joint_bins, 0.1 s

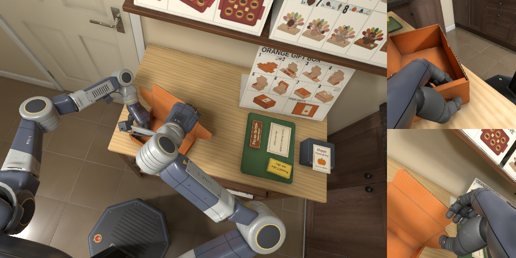R joints 25 103 -64 101 61 -96 66, 510 -39 1239, 22 1 -98, 97 8 22, 31, tips 15 24 125, 21 70 125, 4 69 126, -12 70 122, -27 72 109. L joints 28 75 -93 43 128 -96 -73, 480 146 946, -49 -1 -87, 10 99 -7, 4, tips 20 -38 122, 25 -56 127, 4 -58 123, -13 -56 121, -28 -87 110. Torso joints 633. Base. Camera 269 -149 1876, 35 9 -93, 47 -88 9

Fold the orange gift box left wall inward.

120 128 121 111 120 132 128 81 128 128 128 128 128 128 128 128 128 128 128 128 128 128 128 128 128 128 128 128 128 128 0 129 128 127 128 128 128 128 128 128 128 128 128 128 128 128 128 128 128 128
